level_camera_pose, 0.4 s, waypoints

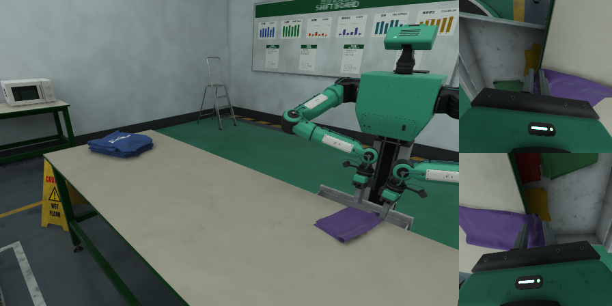R 570 627 1002, -14 97 -18, 71 23 67, 30. L 640 641 916, -15 99 -1, -72 -12 -68, 9. Base. Camera 1459, 0 37 93, 100 0 0
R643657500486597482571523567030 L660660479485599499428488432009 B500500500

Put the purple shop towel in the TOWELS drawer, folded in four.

R646654504466589468564546562035 L660660479485599499428488432001
